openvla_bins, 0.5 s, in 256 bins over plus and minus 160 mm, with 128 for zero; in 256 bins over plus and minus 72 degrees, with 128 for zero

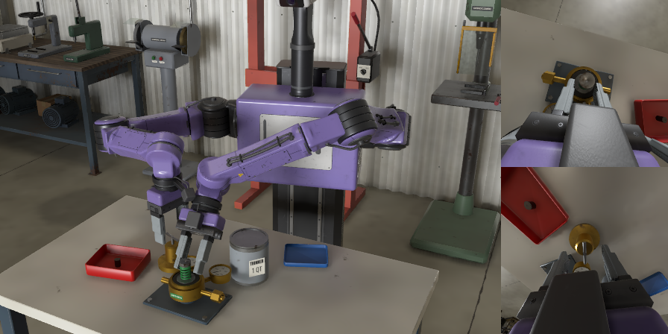R -190 156 1430, 2 92 40, 64 -31 70, 63. L -135 218 1307, -25 94 -23, -91 -15 38, 38. Base. Camera 1607, -2 -92 -39

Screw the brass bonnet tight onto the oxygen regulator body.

129 163 143 128 126 127 172 174 73 119 128 128 128 102 128 128 128
